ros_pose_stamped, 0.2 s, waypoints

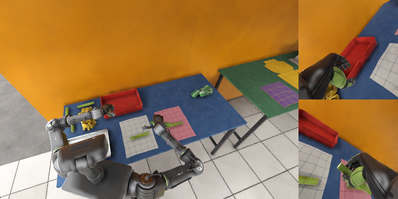R 513 -172 950, 25 8 -97, 93 25 26, 20, tips 18 31 124, 21 66 126, 4 65 125, -12 64 122, -28 62 109. L 511 195 972, 18 1 -98, -98 -8 -18, 36, tips 15 -21 125, 21 -73 126, 4 -73 126, -13 -74 122, -28 -75 109. Base. Camera -91 -283 1909, 65 17 -74, 23 -97 -2
right_pose: {position: {x: 0.5129, y: -0.1718, z: 0.9499}, orientation: {x: 0.601, y: 0.788, z: 0.108, w: 0.075}}
right_gripper: {position: 0.0201}
right_thumb: {thumb_x: 0.0176, thumb_y: 0.0306, thumb_z: 0.1240}
right_index: {index_x: 0.0214, index_y: 0.0662, index_z: 0.1255}
right_middle: {middle_x: 0.0038, middle_y: 0.0651, middle_z: 0.1248}
right_ring: {ring_x: -0.0122, ring_y: 0.0636, ring_z: 0.1216}
right_little: {little_x: -0.0276, little_y: 0.0617, little_z: 0.1093}
left_pose: {position: {x: 0.5108, y: 0.1947, z: 0.9719}, orientation: {x: -0.731, y: 0.677, z: -0.061, w: 0.064}}
left_gripper: {position: 0.0362}
left_thumb: {thumb_x: 0.0153, thumb_y: -0.0214, thumb_z: 0.1248}
left_index: {index_x: 0.0214, index_y: -0.0726, index_z: 0.1259}
left_middle: {middle_x: 0.0043, middle_y: -0.0726, middle_z: 0.1256}
left_ring: {ring_x: -0.0125, ring_y: -0.0735, ring_z: 0.1216}
left_little: {little_x: -0.0276, little_y: -0.0753, little_z: 0.1091}
base: {forward: 0.0000, left: 0.0000, turn_left: 0.000}

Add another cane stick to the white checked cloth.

right_pose: {position: {x: 0.5129, y: -0.1718, z: 0.9501}, orientation: {x: 0.601, y: 0.788, z: 0.107, w: 0.075}}
right_gripper: {position: 0.0054}
right_thumb: {thumb_x: 0.0188, thumb_y: 0.0619, thumb_z: 0.1105}
right_index: {index_x: 0.0205, index_y: 0.0464, index_z: 0.1186}
right_middle: {middle_x: 0.0041, middle_y: 0.0567, middle_z: 0.1218}
right_ring: {ring_x: -0.0117, ring_y: 0.0589, ring_z: 0.1200}
right_little: {little_x: -0.0275, little_y: 0.0617, little_z: 0.1093}
left_pose: {position: {x: 0.5145, y: 0.2410, z: 0.9718}, orientation: {x: -0.747, y: 0.659, z: -0.059, w: 0.065}}
left_gripper: {position: 0.0360}
left_thumb: {thumb_x: 0.0151, thumb_y: -0.0216, thumb_z: 0.1248}
left_index: {index_x: 0.0214, index_y: -0.0725, index_z: 0.1259}
left_middle: {middle_x: 0.0043, middle_y: -0.0730, middle_z: 0.1256}
left_ring: {ring_x: -0.0126, ring_y: -0.0734, ring_z: 0.1216}
left_little: {little_x: -0.0276, little_y: -0.0751, little_z: 0.1091}
